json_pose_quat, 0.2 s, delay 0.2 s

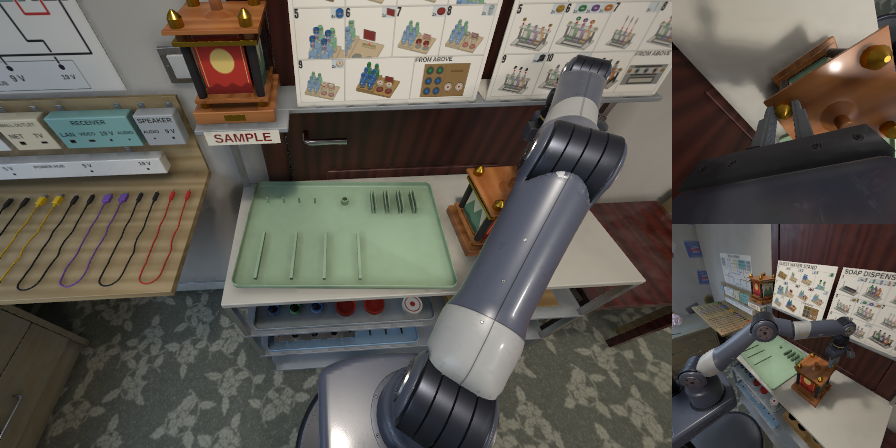R 575 -375 197, 0 0 -100, -97 24 0, 24. Base. Camera 17 148 691, 62 -3 -78, -6 -100 0
{"arm": {"position": [0.575, -0.375, 0.197], "rotation": [0.002, 0.615, -0.789, 0.001], "gripper": 0.024}, "base": [0.000, 0.000, 0.000]}

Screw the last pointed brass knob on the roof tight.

{"arm": {"position": [0.576, -0.375, 0.198], "rotation": [-0.001, 0.615, -0.789, 0.003], "gripper": 0.039}}
